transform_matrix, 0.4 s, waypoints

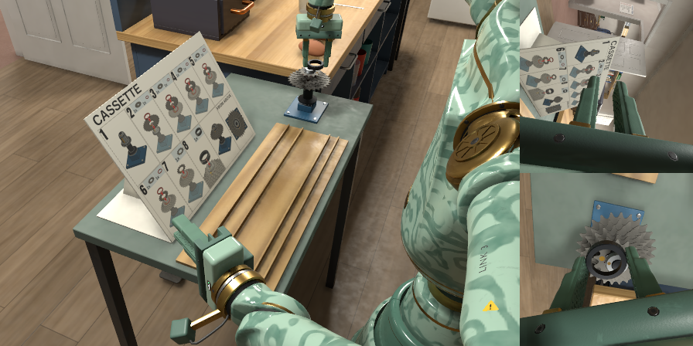R 468 -359 165, -1 0 -100, 91 42 -1, 43. L 439 354 229, 88 -47 -1, 0 -1 100, 17. Base. Camera 152 741 734, 30 -70 -64, -92 -40 1
right matrix: -0.419 0.908 -0.005 0.468 0.908 0.419 -0.003 -0.359 0.000 -0.006 -1.000 0.165; gripper: 0.043
left matrix: 0.470 0.004 0.883 0.439 0.883 -0.012 -0.470 0.354 0.009 1.000 -0.009 0.229; gripper: 0.017
base: 0.000 0.000 0.000

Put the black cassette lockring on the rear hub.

right matrix: -0.766 0.643 -0.005 0.478 0.643 0.766 -0.003 -0.367 0.002 -0.006 -1.000 0.165; gripper: 0.038
left matrix: 0.470 0.003 0.883 0.439 0.883 -0.012 -0.470 0.354 0.009 1.000 -0.008 0.229
